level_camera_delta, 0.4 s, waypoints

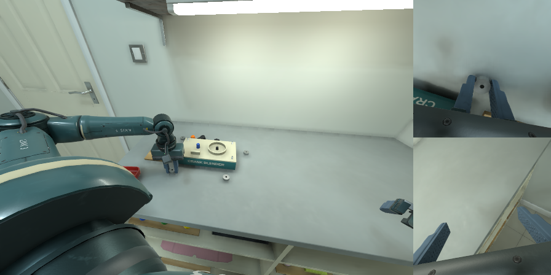R 421 290 114, 57 70 43, 59 1 -81, 110. L -141 427 400, 1 100 0, -100 1 0, 24. Base. Head 39 34. Camera 443, 0 56 83, 100 0 0

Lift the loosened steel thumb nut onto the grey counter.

R500500500 L500500500500500500512 B500500500 E499500
